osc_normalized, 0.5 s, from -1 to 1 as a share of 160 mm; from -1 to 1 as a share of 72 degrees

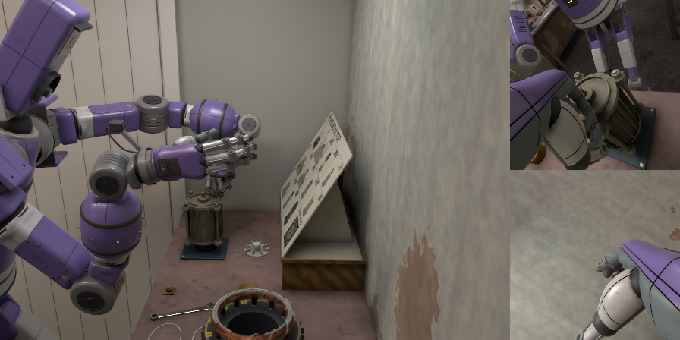R 545 -237 489, 83 53 17, 52 -85 10, 96, tips 15 -12 123, 21 106 124, 4 106 125, -13 107 122. L 527 261 162, 0 0 -100, 80 60 -1, 1, tips 19 -34 107, 18 -56 109, 7 -45 62, -10 -43 55. Base. Camera 525 -1099 747, 7 93 -35, 100 -8 0

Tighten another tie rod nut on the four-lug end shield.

[0.000, 0.000, 0.000, 0.000, 0.000, 0.000, -1.00, 0.000, 0.000, 0.000, 0.000, 0.000, 0.000, 0.000, 0.000, 0.000, 0.000, 0.000, 0.000, -0.003, -0.001, -0.003, 0.004, -0.001, -0.128, 1.00, 0.000, 0.000, 0.000, 0.000, 0.000, 0.000, 0.000, 0.000, 0.000, 0.000, 0.000, 0.000, 0.000, 0.000, 0.000]
